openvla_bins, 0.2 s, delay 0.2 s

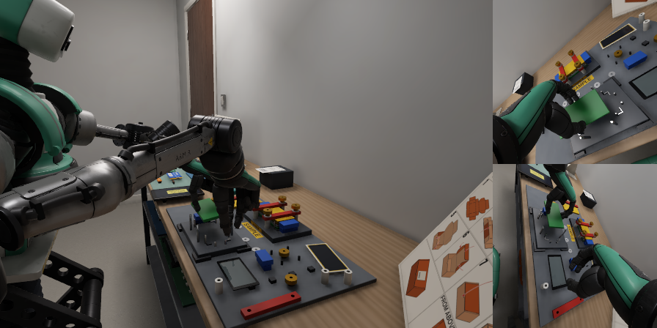R -32 120 580, 0 97 24, 27 -23 94, 19, tips 15 31 123, 24 64 125, 6 65 124, -10 40 65, -21 39 59. L -104 113 813, 0 97 23, -91 9 -40, 45, tips 15 -17 124, 24 -77 125, 6 -77 124, -10 -43 56, -22 -42 51. Base. Camera 400, 1 -97 -23

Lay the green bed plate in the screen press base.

128 128 128 128 128 128 68 128 128 128 128 128 128 128 128 128 128 128 128 128 128 128 129 131 128 128 129 129 78 128 128 128 128 128 128 128 128 128 128 128 128 128 128 128 128 128 128
